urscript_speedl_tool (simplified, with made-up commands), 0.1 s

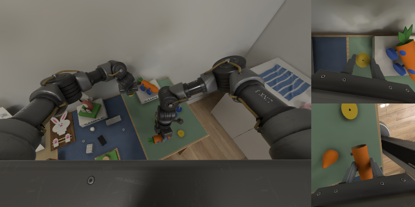R 34 691 205, -6 97 -23, 38 -19 -90, 40. L -173 684 509, -8 95 31, 98 1 21, 40. Base. Head 0 58. Camera 771, 0 85 52, 100 0 0

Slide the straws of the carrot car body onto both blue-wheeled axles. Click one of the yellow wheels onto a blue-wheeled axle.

right: speedl(in_tool([0.160, -0.090, -0.110, 0.95, -0.29, -0.57]), a=5)
right: rq_move(165)
left: speedl(in_tool([0.027, 0.079, -0.157, -0.22, -0.04, 0.68]), a=5)
left: rq_move(181)
set_base([0.000, 0.000, 0.00])
set_head([0.00, 0.00])
